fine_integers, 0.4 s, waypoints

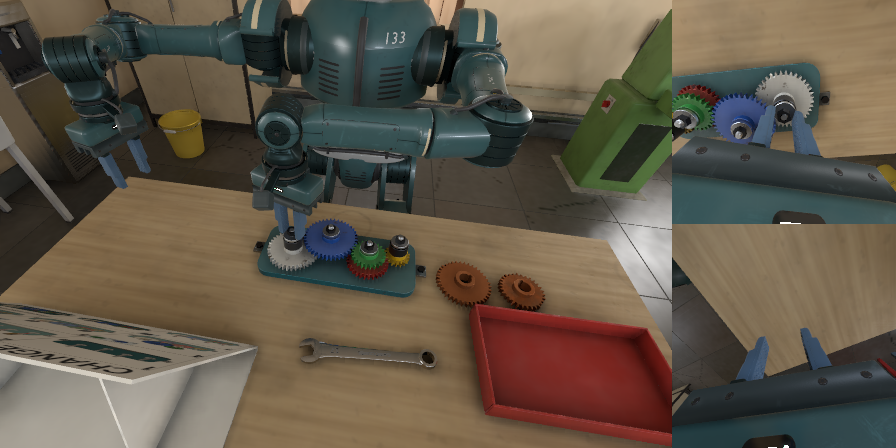R 365 -410 121, -1 0 -100, 97 -25 -1, 46. L 415 -80 80, 0 0 -100, -33 -94 0, 25. Base. Camera 822 56 502, -71 -10 -69, -16 99 3
36548,-41018,12058,-24801,-19222,71,4589,41460,-8018,7985,-30936,5286,22,2491,0,0,0

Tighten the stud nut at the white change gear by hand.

36521,-41030,12073,-24798,-19222,73,4589,41450,-8039,7974,-30164,-8704,17,2491,-21,11,1
